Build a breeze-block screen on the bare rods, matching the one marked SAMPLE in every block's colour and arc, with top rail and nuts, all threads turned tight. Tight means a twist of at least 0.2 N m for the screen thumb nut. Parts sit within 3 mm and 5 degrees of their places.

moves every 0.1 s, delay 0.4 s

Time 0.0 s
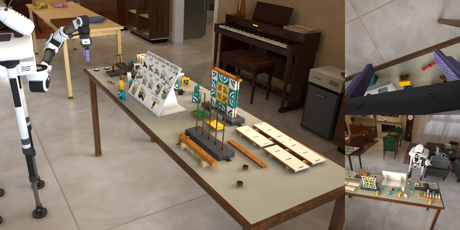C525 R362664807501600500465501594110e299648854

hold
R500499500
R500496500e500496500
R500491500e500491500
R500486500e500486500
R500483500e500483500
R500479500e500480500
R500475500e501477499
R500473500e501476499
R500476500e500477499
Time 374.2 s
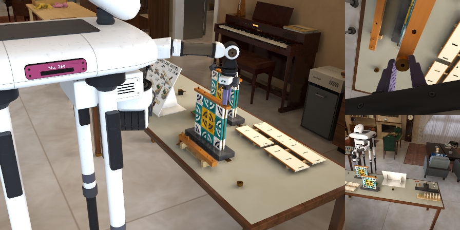C525 R559654608500600500553501585023e469594601

R500501499499556500500
R500501499499557501500
R499501499499557501500
R499501499499556501500
R499501499499556501500
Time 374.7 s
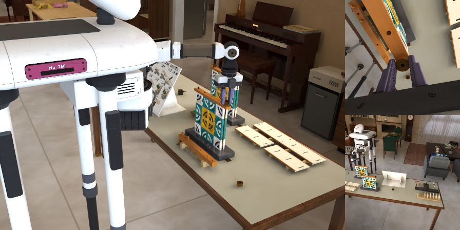C525 R559654608500600500600500510023e469599602

R498501499499556501500
R498501499499557501500
R498501499499557502500
R498501499499556502500
R498501500499556502500
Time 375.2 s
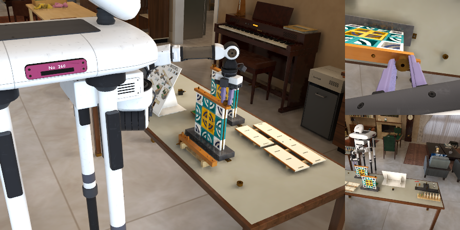C525 R559654608501600501556500417023e469603603

R498501500499556501500
R498501500499556501500
R498501500499556502500
R498501500499556502500e502499500
R498500501499556502500e500494499
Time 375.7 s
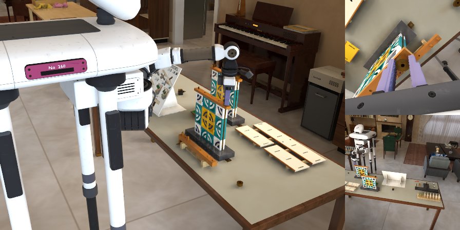C525 R559653608501600501462501408023e470607604

R498500501499556501500
R498500501499556501500
R499500501499556501500
R499500501499557501500
R499500501499557501500e501494499
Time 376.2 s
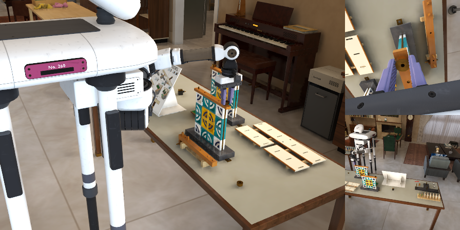C525 R559654608501600500402501481023e470608604

R499500501499556501500e499488498
R499500501500556501500
R500500501500556501500
R500500501500544501500
R500500501500524500500
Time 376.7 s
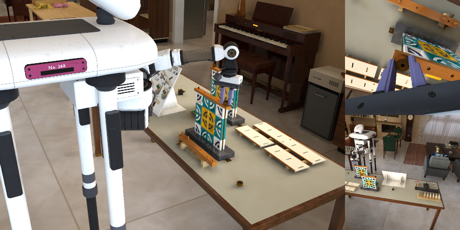C525 R559654608500600500423500564023e470607604

hold
hold
hold
R500500500500500500511
hold
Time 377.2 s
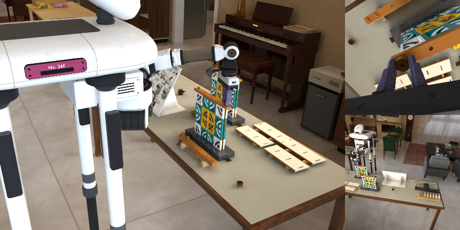C525 R559654608500600500473500596023e470609604

hold
hold
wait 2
R500500500500495500500
R500500500500488500500
R500500500500475500500
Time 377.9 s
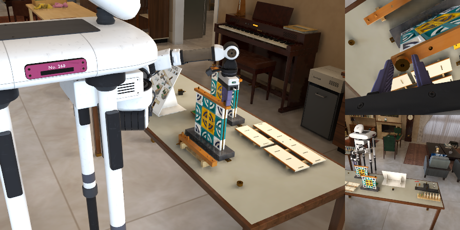C525 R559654608500600500473500596034e470609604

R500500500500460500500
R500500500501450500500
R500500500501446500500
R500500500501445500500
R500500500500445500500
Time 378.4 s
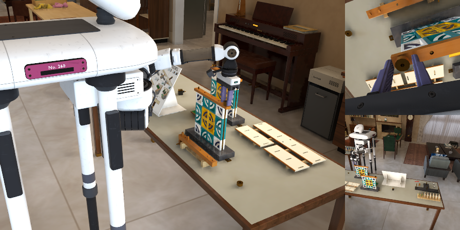C525 R559654608500600500436500577034e470608604

R500500500500445500500
R500500500501445500500
R500499500501445499500
R500499500501446499500
R500500501500446500500
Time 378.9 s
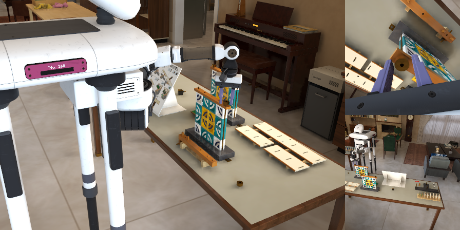C525 R559654608499600500400499502034e470603603

R500500500500445500500
R501500500501445500500
R500499500501445500500
R500500500501445499500
R500500500501445499500
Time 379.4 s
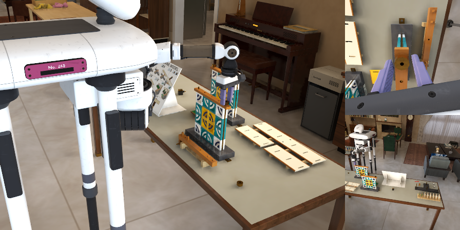C525 R559654608500600500449499414034e469598602

R500500500501446500500e500494498
R500499500500446500500e500503501
R500500500500445500500e500503501
R500500500501445500500
R500500500501445500500e500500500
